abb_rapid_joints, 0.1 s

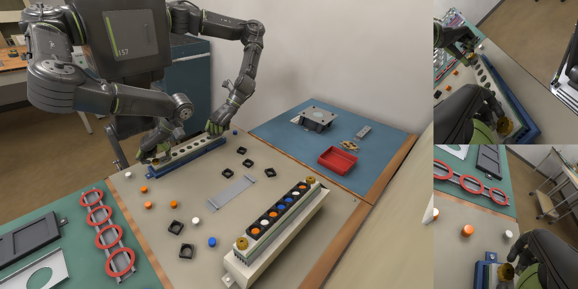R joints 79 13 -112 96 -90 101 22, 346 -107 40, -1 0 -100, -44 -90 0, 19, tips 17 23 106, 17 70 107, 7 44 74, -10 41 64, -22 40 58. L joints 73 58 -105 108 108 -43 -66, 351 171 39, 0 0 -100, 15 99 0, 18, tips 17 -24 106, 17 -70 108, 6 -44 73, -10 -41 63, -22 -40 58. Torso joints 467. Base. Camera 870 -289 520, -60 52 -61, 65 76 1
T_ROB_R: MoveAbsJ [78.9,13.4,-112.3,95.6,-89.9,101.0,21.9], vmax, fine, tool0;
T_ROB_R: g_MoveTo 18.8;
T_ROB_R: Set_thumb [17.1,23.3,106.4];
T_ROB_R: Set_index [17.3,70.4,107.5];
T_ROB_R: Set_middle [6.6,43.7,74.2];
T_ROB_R: Set_ring [-9.7,40.7,64.1];
T_ROB_R: Set_little [-21.8,39.7,58.2];
T_ROB_L: MoveAbsJ [72.8,57.9,-105.0,108.0,107.8,-43.0,-66.0], vmax, fine, tool0;
T_ROB_L: g_MoveTo 17.9;
T_ROB_L: Set_thumb [17.1,-23.9,106.4];
T_ROB_L: Set_index [16.8,-70.0,108.2];
T_ROB_L: Set_middle [6.5,-43.7,73.5];
T_ROB_L: Set_ring [-9.8,-40.9,63.0];
T_ROB_L: Set_little [-21.7,-39.6,58.4];
Set_torso [467.0];
Set_base [0.0,0.0,0.0];

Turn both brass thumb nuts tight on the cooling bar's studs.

T_ROB_R: MoveAbsJ [81.2,11.6,-116.7,101.5,-97.4,100.6,11.5], vmax, fine, tool0;
T_ROB_R: g_MoveTo 18.6;
T_ROB_R: Set_thumb [16.9,23.2,107.1];
T_ROB_R: Set_index [17.3,70.2,107.4];
T_ROB_R: Set_middle [6.6,43.9,74.5];
T_ROB_R: Set_ring [-9.7,40.7,64.7];
T_ROB_R: Set_little [-20.8,39.7,59.0];
T_ROB_L: MoveAbsJ [75.1,62.0,-110.8,114.8,92.6,-29.7,-38.5], vmax, fine, tool0;
T_ROB_L: g_MoveTo 17.7;
T_ROB_L: Set_thumb [17.0,-23.9,106.4];
T_ROB_L: Set_middle [6.5,-43.7,73.8];
T_ROB_L: Set_ring [-9.9,-40.9,65.0];
T_ROB_L: Set_little [-21.4,-39.2,59.4];
Set_base [0.0,0.1,0.0];
